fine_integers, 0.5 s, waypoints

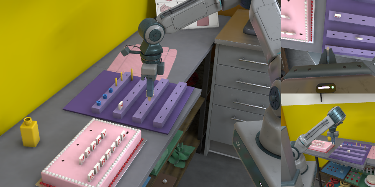R 421 -285 142, 0 0 -100, -29 -96 0, 7. Base. Camera 599 847 804, -11 -86 -50, -99 13 0
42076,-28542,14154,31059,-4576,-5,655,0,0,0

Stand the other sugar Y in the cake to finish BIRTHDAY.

46384,-23861,14357,30707,6566,-4,385,4,0,5
